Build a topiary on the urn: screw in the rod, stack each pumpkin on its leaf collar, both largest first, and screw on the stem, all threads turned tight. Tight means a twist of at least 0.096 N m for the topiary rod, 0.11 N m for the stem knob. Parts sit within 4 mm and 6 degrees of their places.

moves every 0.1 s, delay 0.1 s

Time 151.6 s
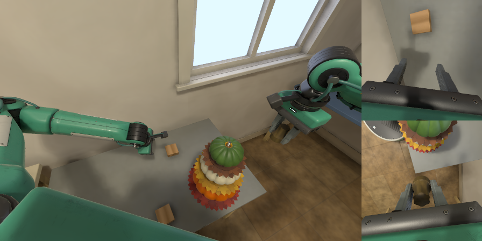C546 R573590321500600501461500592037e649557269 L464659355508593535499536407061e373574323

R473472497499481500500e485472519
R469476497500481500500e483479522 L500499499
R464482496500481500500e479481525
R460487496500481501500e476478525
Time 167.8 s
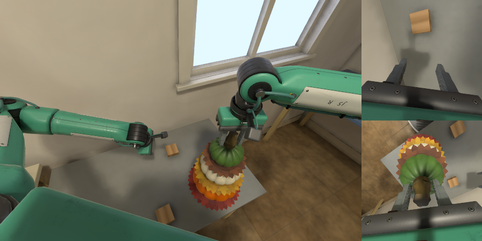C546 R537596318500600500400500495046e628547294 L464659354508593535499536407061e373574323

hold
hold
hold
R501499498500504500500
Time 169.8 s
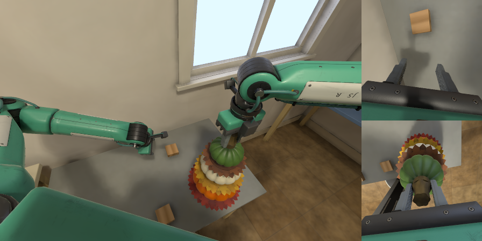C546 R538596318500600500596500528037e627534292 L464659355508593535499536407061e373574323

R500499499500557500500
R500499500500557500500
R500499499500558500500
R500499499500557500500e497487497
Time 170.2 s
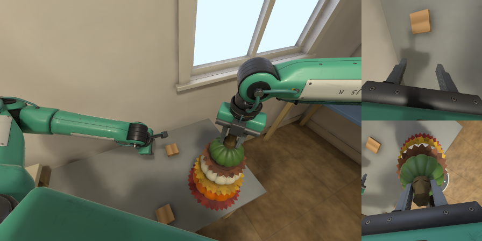C546 R537596318500600500586500449037e626529291 L464659355508593535499536407061e373574323

R500499499500558500500
R501499499500554500510
R501499499500535500509
R500500499500513500500
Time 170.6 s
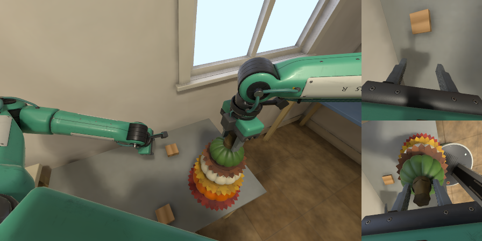C546 R538596318500600500525500403047e625524289 L464659354508593535499536407061e374574323

hold
R501499498500500500500
R501499498
hold
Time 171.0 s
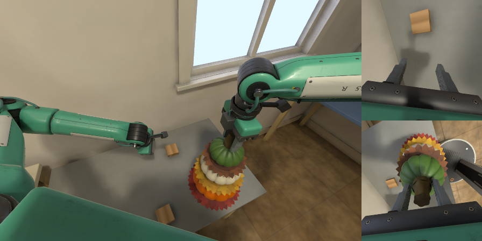C546 R538596318500600500520500402046e625523289 L464659354508593535499536407061e373574323

hold
hold
R500499499500477500500
R501499499500454500500e502510503
R501500499500443500500
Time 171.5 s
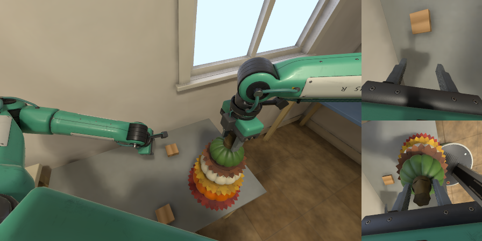C546 R537596318500600500541500409046e625524289 L464659354508593535499536407061e373574323

R501499499501442500500
R501499499501443500500
R501499498500443500500e502512503
R501500498500442500500
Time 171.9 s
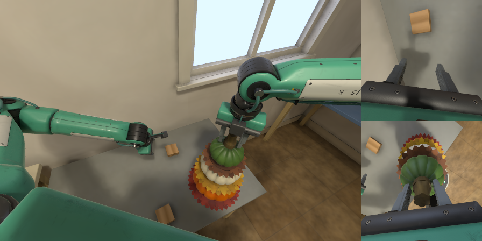C546 R537596318500600500595500468046e626529290 L464659354508593535499536407061e373574323

R501500499500442500500
R500500499501442500500e501511503
R500499499500442500500
R500499498500442500500
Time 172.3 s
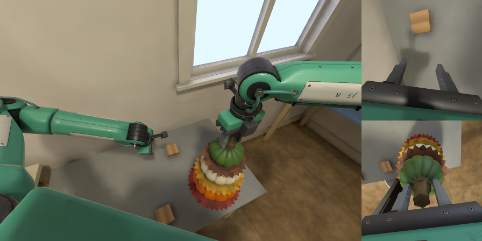C546 R537597318500600500587500549046e627534292 L464659354508593535499536407061e373574323

R501500498500442500500e502511502
R501499499500442500500
R501499499500442500500
R500500499500442500500
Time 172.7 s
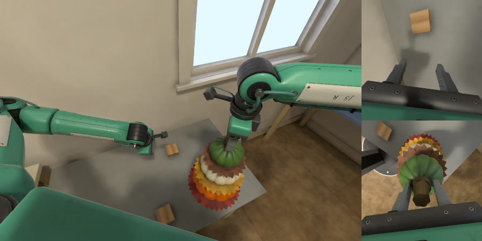C546 R538596318500600500522500597046e627538293 L464659354508593535499536407061e373574323

R500500499500443500500e501509502
R501499498500442500500
R501499498500442500500
R501500498500442500500e501509501
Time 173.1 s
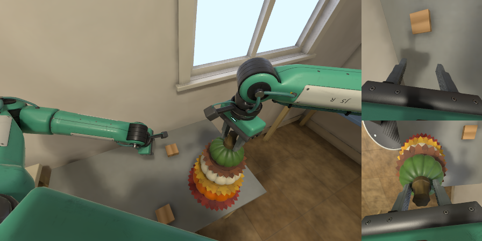C546 R538597318500600500443500582046e628542293 L464659354508593535499536407061e373574323

R500499499500443500500
R500499499500442500500
R500499499500446500500
R501500499500465500500e499504501
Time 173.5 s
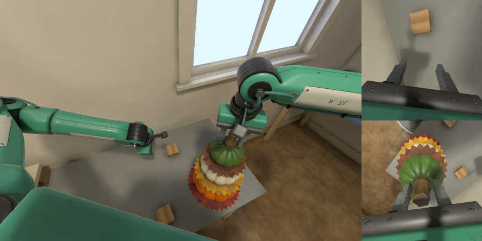C546 R537596318500600500401500514046e628546294 L464659354508593535499536407061e373573323

hold
hold
R500499498500500500487
hold
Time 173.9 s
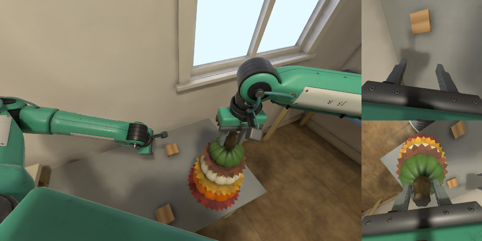C546 R537597318500600500400500493046e628547294 L464659354508593535499536407061e373574323

hold
R501499499
R501499499501504500500
R501499499501523500495
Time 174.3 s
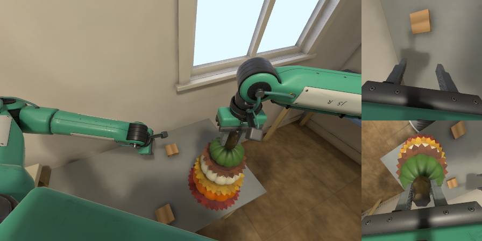C546 R537597318500600500400500493036e628547294 L464659354508593535499536407061e373574323

R501499499500544500500
R501499499500555500500
R500499499500558500500e500492499
R500499498500558500500
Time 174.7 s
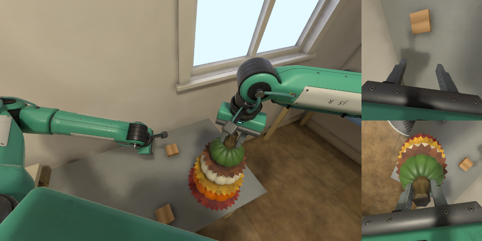C546 R538597318500600500415500553036e628545294 L464659354508593535499536407061e373574323

R500499498500558500500e500489498
R500499499500558500500
R500499499500558500500
R500499499501558500500
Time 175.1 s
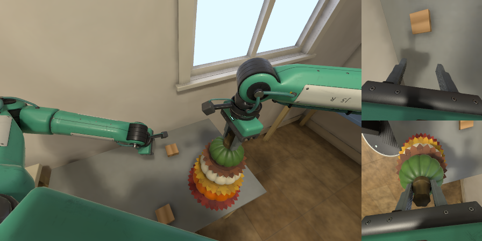C546 R537597318500600500482500598036e627541293 L464659354508593535499536407061e373574323

R500499499501558500500e500491498
R500499499501557500500
R500499499501557500500e500488497
R500499499500558500500
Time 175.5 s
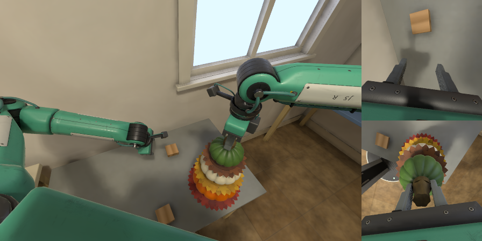C546 R537597318500600500560500580036e627538293 L464659354508593535499536407061e373574323

R500499499500557500500
R500499499501557500500
R500499499501558500500e499488497
R500499499500558500500
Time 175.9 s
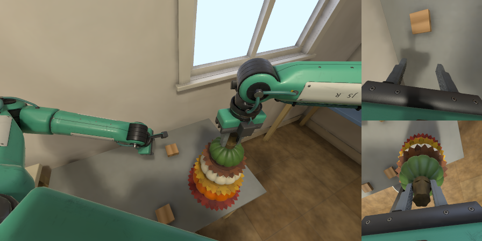C546 R537597318500600500600500509036e627533292 L464659354508593535499536407061e373574323

R500499499500558500500
R500499499500557500500
R500499499500558500500e497487497
R500499499500558500500
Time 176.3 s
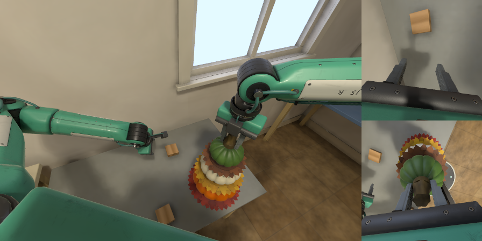C546 R537597318500600500574500432036e626528290 L464659354508593535499536407061e373574323

R500499499500554500510
R500499499500535500500
hold
hold
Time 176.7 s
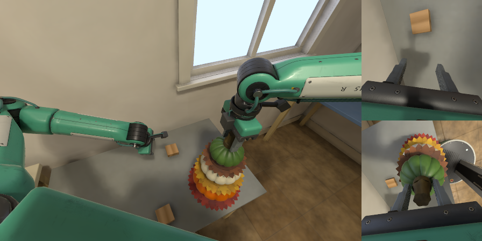C546 R537597318500600500521500402046e625523289 L464659354508593535499536407061e373574323

hold
hold
R501499498500478500500
R501499498500456500500e503511503
R501500499500446500500
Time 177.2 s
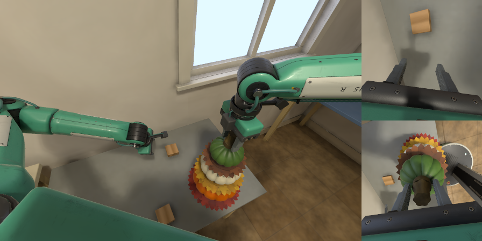C546 R537597318500600500540500408046e625524289 L464659354508593535499536407061e374573323

R501500499501446500500e502511503
R501500499500445500500
R501499498500444500500
R501499499500444500500
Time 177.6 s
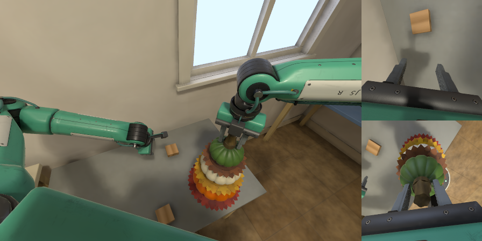C546 R537597318500600500593500464046e626529291 L464659354508593535499536407061e373574323

R501499499500445500500e502510502
R500499499500445500500
R500499498500445500500
R500499498500445500500e502512503
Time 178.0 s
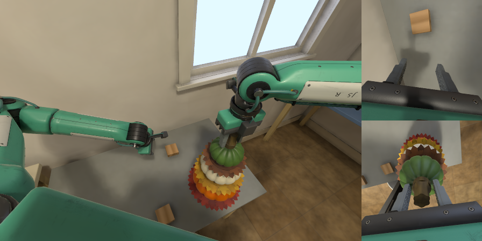C546 R537596318500600500591500542046e627533292 L464659354508593535499536407061e373573323

R501500499500445500500
R501500499500445500500e502510502
R501500498500445501500
R501499498500445500500e502508501
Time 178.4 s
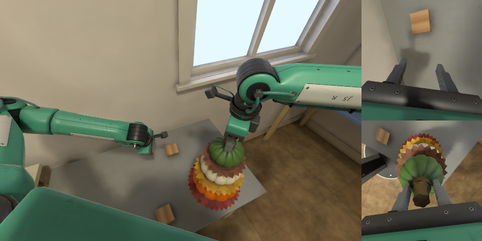C546 R538597318500600500534500594046e627538293 L464659354508593535499536407061e373574323

R501499499500445500500
R500499499500445500500
R500500499500444500500e502508501
R500500499500445500500
